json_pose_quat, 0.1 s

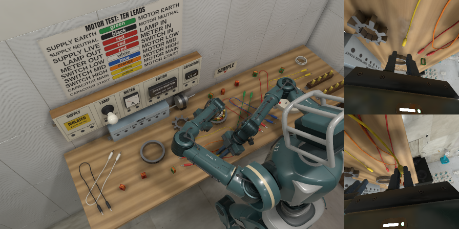R 287 169 104, 8 56 -82, -99 14 -1, 11. L 474 211 85, 10 57 -81, -98 19 1, 26. Base. Camera -97 646 1288, 49 -28 -83, -50 -87 -1
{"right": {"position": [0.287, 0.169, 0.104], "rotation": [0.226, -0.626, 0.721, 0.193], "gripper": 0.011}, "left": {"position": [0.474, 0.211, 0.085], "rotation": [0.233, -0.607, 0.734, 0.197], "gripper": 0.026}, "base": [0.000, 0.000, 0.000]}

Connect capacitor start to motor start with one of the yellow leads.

{"right": {"position": [0.288, 0.170, 0.103], "rotation": [0.226, -0.627, 0.720, 0.192], "gripper": 0.000}, "left": {"position": [0.478, 0.229, 0.053], "rotation": [0.231, -0.608, 0.735, 0.193]}}
